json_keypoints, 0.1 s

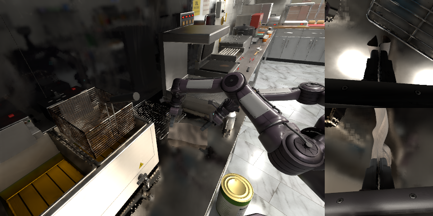R 503 306 87, 5 70 -71, 89 -36 -29, 3. L 575 479 96, -20 27 -94, 89 -36 -29, 3. Camera -156 626 720, 83 -11 -55, -18 -98 -7
{"right": {"points": [496.8, 221.6, 173.0, 492.6, 309.6, 90.8, 512.8, 301.5, 84.2]}, "left": {"points": [599.4, 446.7, 208.6, 585.1, 475.1, 92.3, 565.0, 483.2, 99.0]}}

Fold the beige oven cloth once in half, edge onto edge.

{"right": {"points": [482.4, 237.0, 187.5, 472.9, 327.0, 107.7, 494.7, 318.2, 99.1]}, "left": {"points": [586.4, 460.8, 222.3, 564.9, 491.8, 108.0, 547.4, 498.9, 114.9]}}
